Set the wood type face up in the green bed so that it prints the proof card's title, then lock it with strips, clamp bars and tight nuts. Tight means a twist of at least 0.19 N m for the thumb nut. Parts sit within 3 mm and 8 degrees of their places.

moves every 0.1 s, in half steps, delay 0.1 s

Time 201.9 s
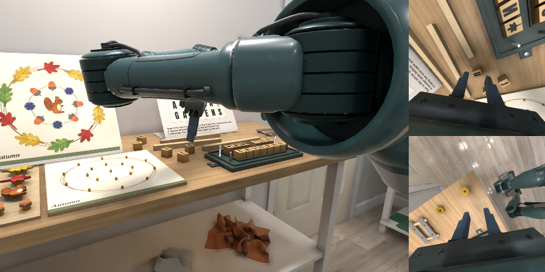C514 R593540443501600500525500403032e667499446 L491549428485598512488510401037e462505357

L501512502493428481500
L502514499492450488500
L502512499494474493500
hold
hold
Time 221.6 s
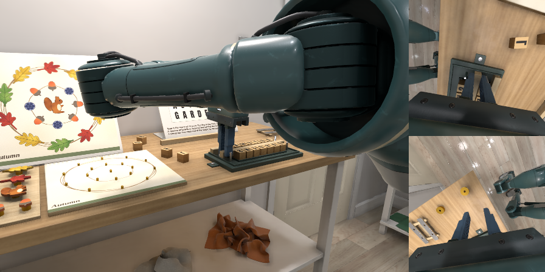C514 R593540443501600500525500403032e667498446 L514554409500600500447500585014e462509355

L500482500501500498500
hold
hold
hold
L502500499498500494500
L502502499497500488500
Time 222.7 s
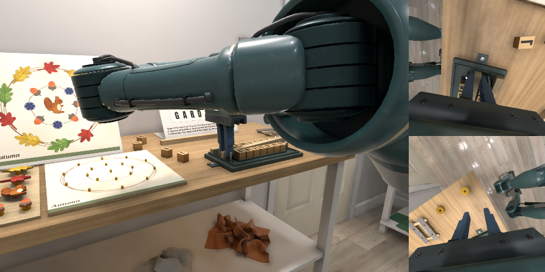C514 R593540443501600500525500403032e667498446 L515554408509600498448506585014e461510353

L494502502501500502500
L498504501504500507500
L502506499505500511500
L502504499503498512500
L502504499498498509500
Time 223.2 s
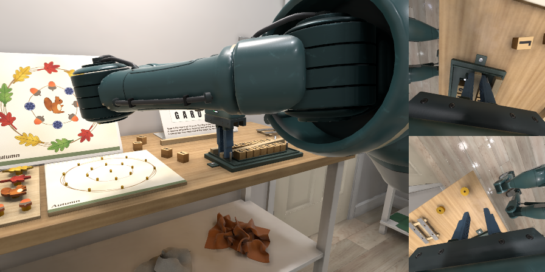C514 R593540443501600500525500403032e667498446 L514555408505600500448503585014e461510353

L500504500497500505500
hold
L500502500
hold
L500502500500500500515
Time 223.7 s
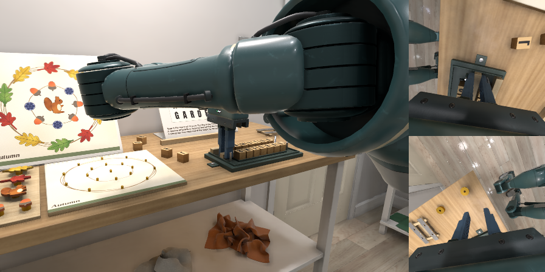C514 R593540443501600500525500403032e667498446 L514555408501600499448501585014e462509355

L500502500500500500504
L500498500
L500480500
L500460500499500498510
L495438504
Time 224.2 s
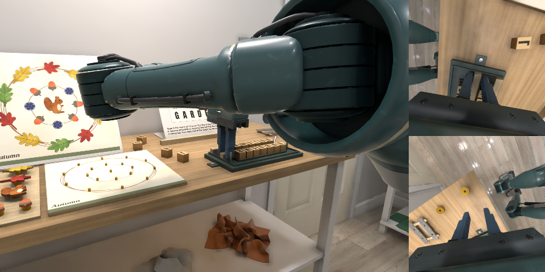C514 R593540443501600500525500403032e667499446 L514555408501600500448501585019e462509355

L485442513
L451446541
L415444574
L500500500500500500500
hold
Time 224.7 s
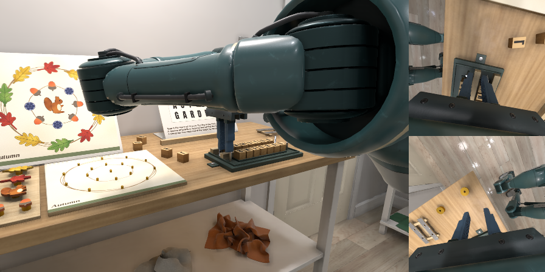C514 R594540443501600500525500403032e667498446 L514551408503600496449505586020e462508356

hold
L500500500
hold
L500496500500500500490
L500484500500500500490
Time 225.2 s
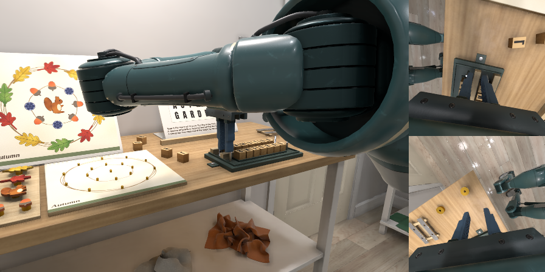C514 R593540443501600500525500403032e667498446 L514551408504600496449505586019e462508356

L500474500502500501505
L498468501506500505500
L493470506507500504500
L473484522505500503500
L450500543
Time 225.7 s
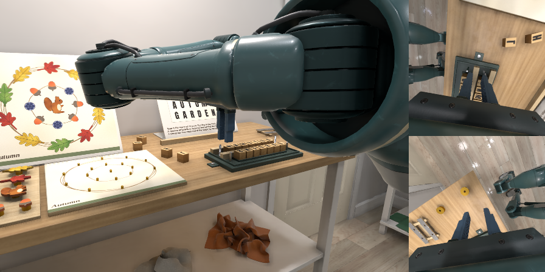C514 R593540443501600500525500403032e667498446 L513544409501600500449501586020e462505356

L426508563500498500500
L413510575
L408510578
L407510581500500500511
L407512581
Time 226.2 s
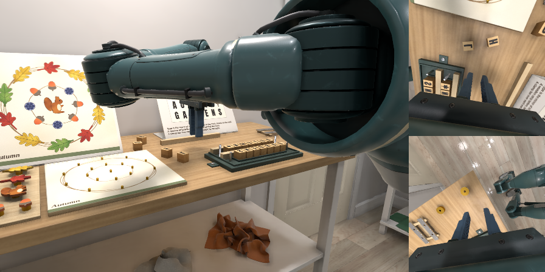C514 R593540443501600500525500403032e667498446 L495546426501600500448501586020e463505358

L410514578
L418518571501498502500
L430524562
L454528542
L475526522
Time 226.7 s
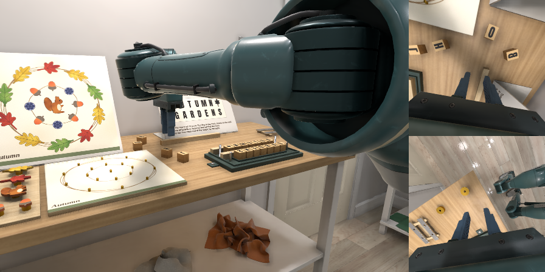C514 R593540443501600500525500403032e667498446 L473550445501600500447501585031e472503371

L492516509
L499506502
hold
hold
L497514503
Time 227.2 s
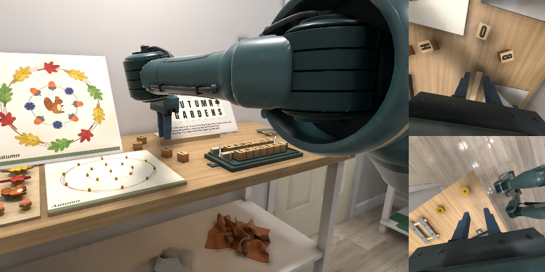C514 R593540443501600500525500403032e667498446 L469553448500600500448500585031e474504373

L495524504499500498500
L497524503
L501514502500500500469
L502508499
hold
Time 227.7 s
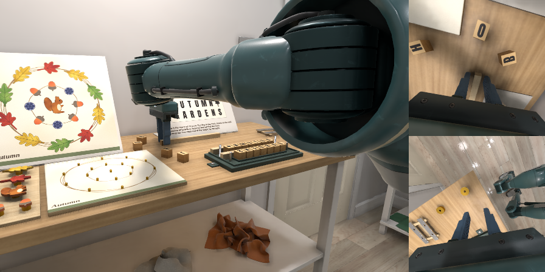C514 R593540443501600500525500403032e667498446 L469558449501600500448500585026e475506374

hold
hold
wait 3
L500496500
L500478500
L502456499
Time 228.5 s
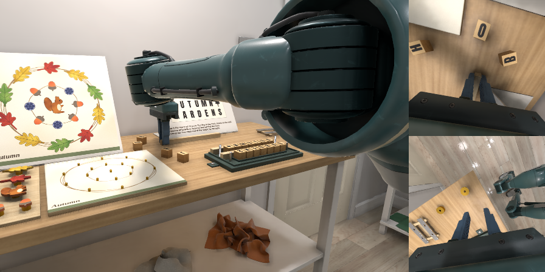C514 R593540443501600500525500403032e667498446 L469558449501600500448500585014e475506374

L517438487
L534436467
L557454444502500499500
L575480428
L587496419
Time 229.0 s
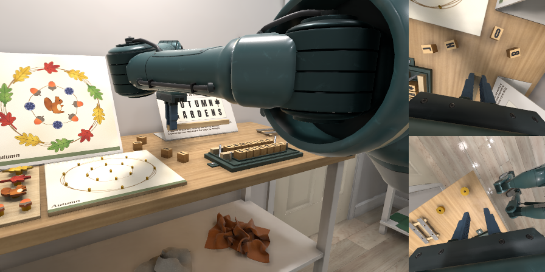C514 R593540443501600500525500403032e667498446 L478544440500600501448499585014e469501368

L590498416
L592498415499500498500
L594500413
L594502413
L592502415499500498500
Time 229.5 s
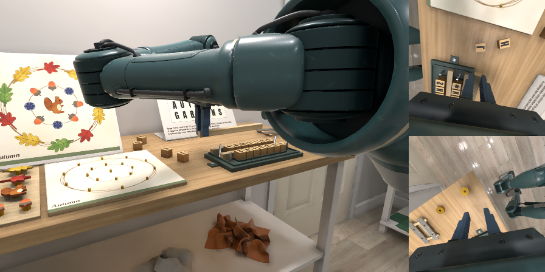C514 R593540443501600500525500403032e667498446 L502544417501600501448499585014e461504355

L586506421e495498491
L576510430e500502500
L555514451e501508502
L532518472
L514514490
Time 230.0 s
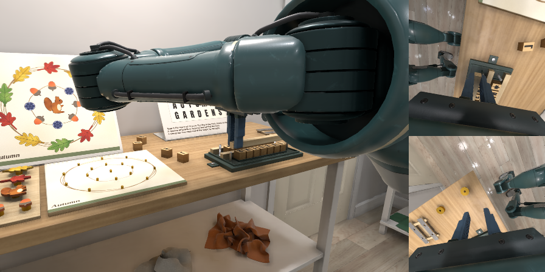C514 R593540443501600500525500403032e667499446 L520546400502600501448500585014e460506353

hold
hold
L500500500
L500502500502498499500
L498514501505498496500
L498526501509500495500
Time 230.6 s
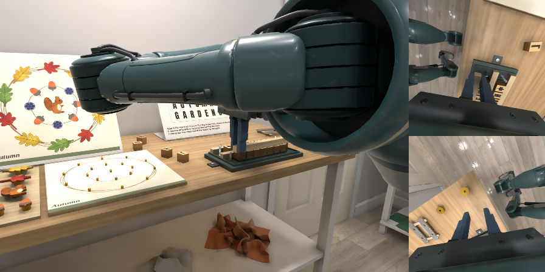C514 R593540443501600500525500403032e667498446 L521548399502600501447500585014e460507353

L498528501510500497500
L501524502508500500500
L500516500
L499508496
L498504494
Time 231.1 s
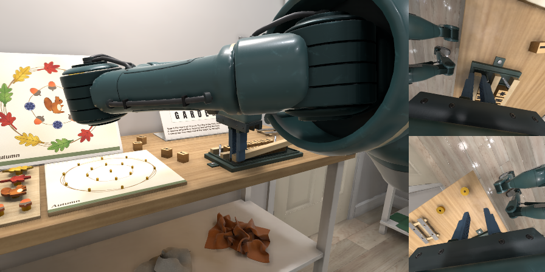C514 R593540443501600500525500403032e667498446 L521554399505599509447496585014e459510349

L498504492
L497506497492500502500
L499506504485500500500
L502508506488500501500
L501508504493500506500
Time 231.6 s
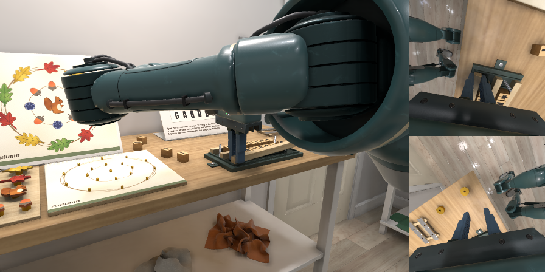C514 R593540443501600500525500403032e667498446 L520554398505600503447500585014e459510350

L501504502
hold
hold
R481506528500496500494 L499500502500498500514
R461512561500492500500 L499498502500498500504
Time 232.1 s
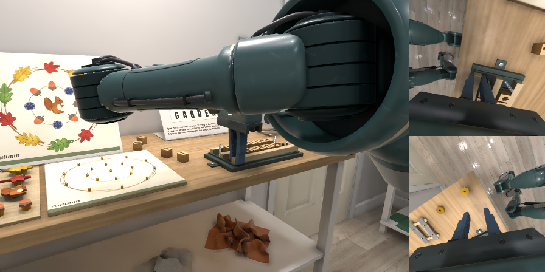C514 R593540443501600500525500403032e667498446 L520555398502600500448501585014e461510352

R441518592500490500500 L501480502
R431520607500488500500 L502458499500500500500
R425522615500486500500 L500450500
R424524618500486500500 L500454500
R430528610502486501500 L500450500e499466504
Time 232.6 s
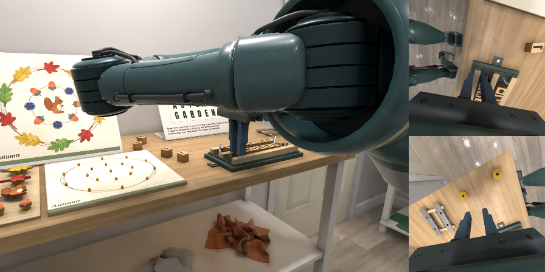C514 R578544466501600499534499406026e651501453 L520548399501600500447501585018e461507353

R438532597502488501500e420504512 L502444499e500446500
R459534566502492501500 L501440498e500446500
R477530536502496501500 L500444500e499450496
R491520513 L500466500499502498500e501466496
R497506505 Le499488496
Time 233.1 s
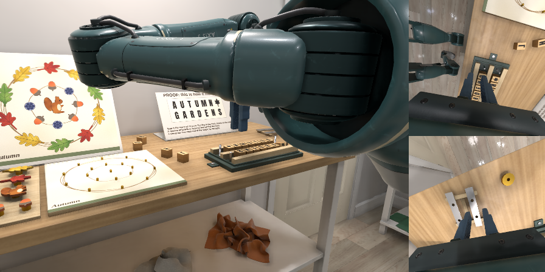C514 R565553486501600499542499409026e634503456 L520534399501600500447501585018e461495354

L500500500500500500500
L500500500
hold
R500502500
R502512501
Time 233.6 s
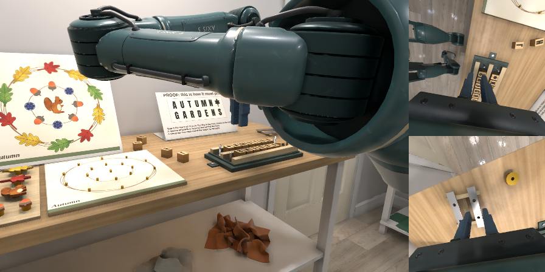C514 R565554487501600500542500409026e633503456 L520533399502600500447501585018e461493354

R505520503
R505520503
R502514501500500500474
R500508500
hold
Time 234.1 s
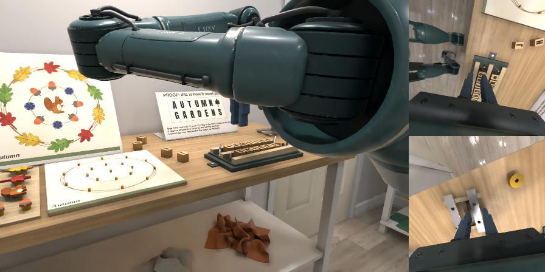C514 R566558487501600500542500409020e634505456 L520533399502600500447501585018e461493354

R500500500
R500496500
R499478498500502500500
R498460492500510500500
R495456474500538500500
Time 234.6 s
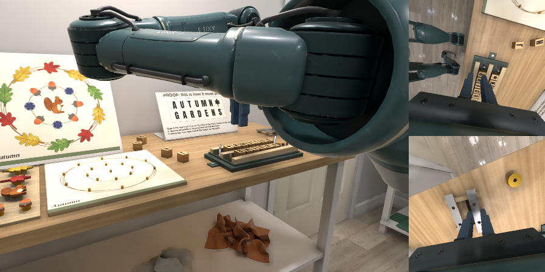C514 R566555487501600500541500409017e634504456 L520533399502600500447501585018e461493354

R492466457500568500500
R489480447500584500500
R490490445500586500500
R490496443500588500500
R487498441500588500500
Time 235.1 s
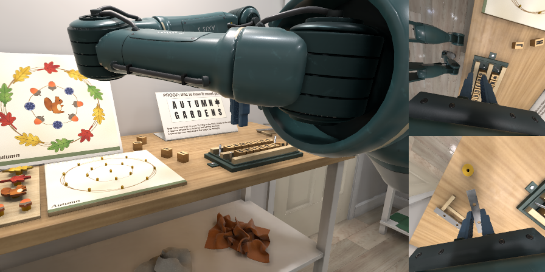C514 R563548475501600501477501403017e635502456 L520533399502600500447501585018e461493354

R486498435500588500500
R485498425498584501500
R482498409498568501500
R478496394500546500500
R477496392500524500500
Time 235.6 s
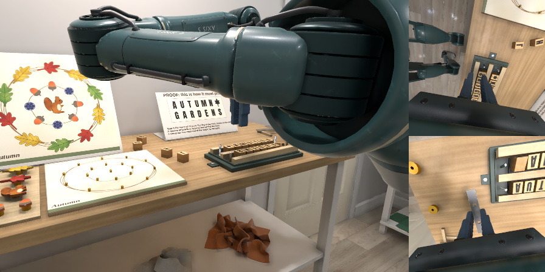C514 R559548455501600500420501440017e634503456 L520533399502600500447501585018e461493354

R480498400e467492501
R485502427
R491504455
R496504478
hold
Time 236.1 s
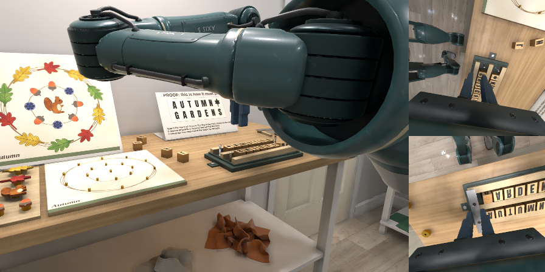C514 R555548435501600500416501446017e627502456 L520533399502600500447501585018e461494354

hold
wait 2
R500502500
R500504500
R502508499
R502510499
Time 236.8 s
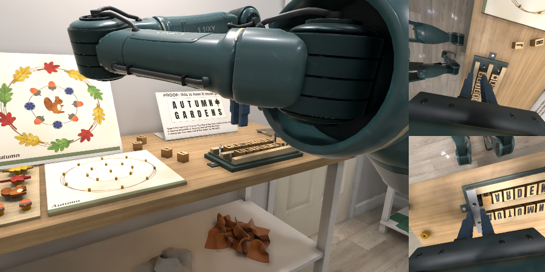C514 R555548435501600499416501446017e626502456 L520533399502600500447501585018e461494354

R500510500500502500500
R498510501
R500510500
R500510500
R500510500
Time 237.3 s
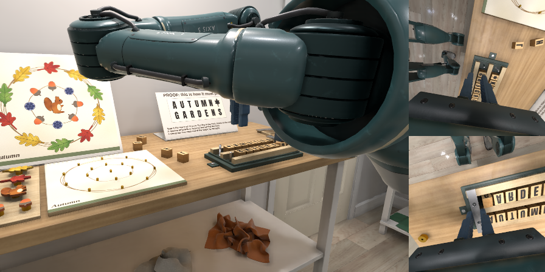C514 R555551435501600499416501446017e626504456 L520533399502600500447501585018e461494354

R500508500
R500506500
R500500500
hold
hold
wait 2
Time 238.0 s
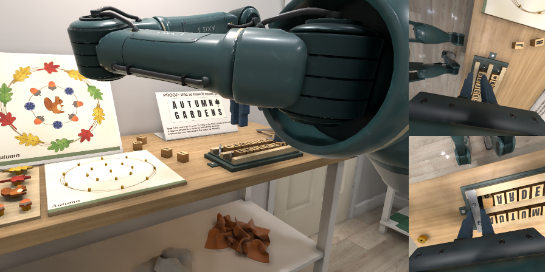C514 R555552435501600499416501446017e626504456 L520533399502600500447501585018e461494354

hold
R500500500500500500515 L466500499500496500500
R500498500500500500504 L427498500500490500500
R500484500 L391498498500484500500
R500470500 L373498499500482500500
R500464500 L362498498500480500500
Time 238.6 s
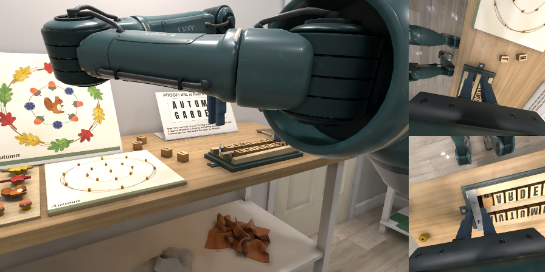C514 R555550435501600499416501446021e626504456 L504532399502600500441501580018e457495344

R501468504500496500500 L362500496498480501500
R503484532500478500500 L366500497498480501500
R505498567500458500500 L373500499500482500500
R508506600499436498500 L400504500501486502500
R509508620500422500500 L431506499501490502500
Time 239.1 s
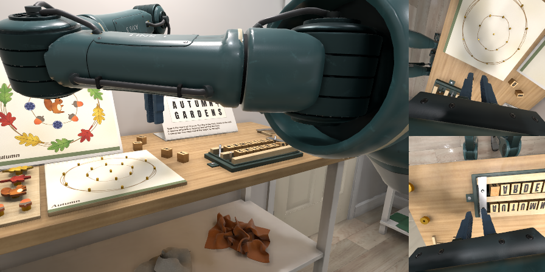C514 R556545444501600499429501430021e628501456 L469532399503600500428502569018e453498329

R512510630498414501500 L466504499e500494492
R513510633500412500505 L490502501
R511508632500412500500
R510510630501414502500 L501500502
R509516620501420502500
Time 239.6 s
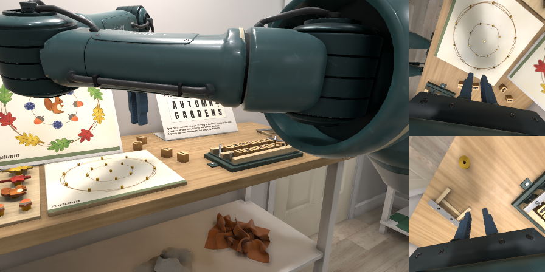C514 R559548478502600499498499400026e630502456 L463533399502600501426501567018e453497326

R508522608502430501500
R504526574502452501500
R500526537502474499500
R500518515502490499500
hold
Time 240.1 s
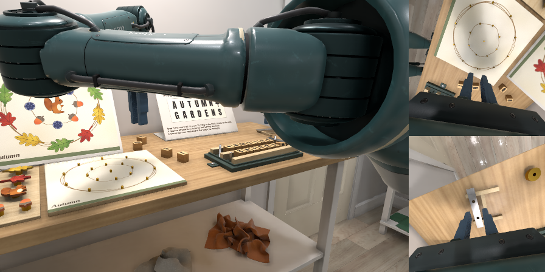C514 R561553498501600499542499409026e623503456 L463533399502600501426501567018e453497327

hold
hold
R498510501
R498520501
R498522501
R498514501501500502474
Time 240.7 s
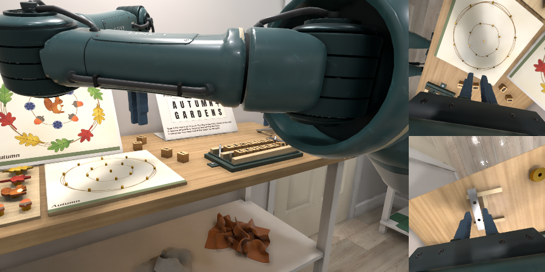C514 R561556498501600500542499409026e622504456 L463533399502600501426501567018e453497327

hold
hold
hold
R500496500
R502478499
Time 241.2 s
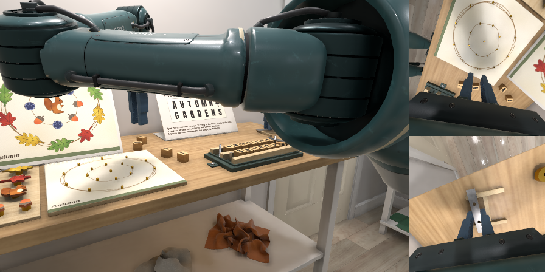C514 R560558498501600500542500409017e622505456 L463533399502600501426501567018e453497327

R498458494500502500500
R484448467500514500500
R465452437500528500500
R454472411499540498500
R445490397499546498500
